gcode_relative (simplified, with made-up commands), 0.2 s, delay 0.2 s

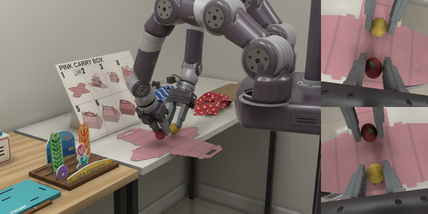R 401 -153 62, 15 55 -82, 96 -27 0, 35. L 422 -76 61, -17 -55 -82, -96 28 1, 35. Base. Camera -20 1342 561, 29 -92 -27, -95 -30 0

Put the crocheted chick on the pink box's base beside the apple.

T1 G91 G1 X-0.7 Y0.6 Z-4.4 A-0.3 B0.1 C-0.3 S58.8
T2 G91 G1 X0.1 Y-0.2 Z-3.8 A-0.3 B-0.4 C-0.1 S58.0
